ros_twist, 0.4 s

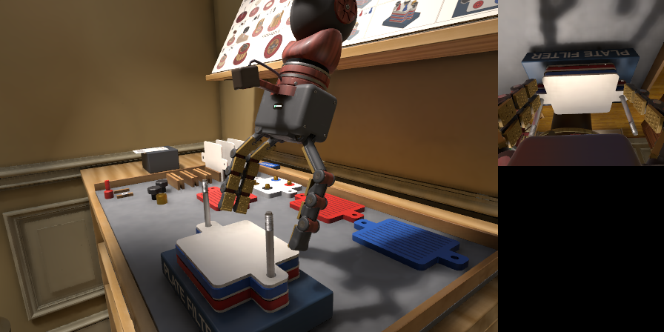R 496 10 90, -38 -6 -92, 16 -99 0, 130. Camera 350 -313 252, 38 90 -23, 92 -39 -4

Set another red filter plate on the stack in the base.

twist: {linear: {x: 0.022, y: 0.011, z: 0.037}, angular: {x: 0.01, y: -0.03, z: 0.00}}
gripper: {position: 0.132}
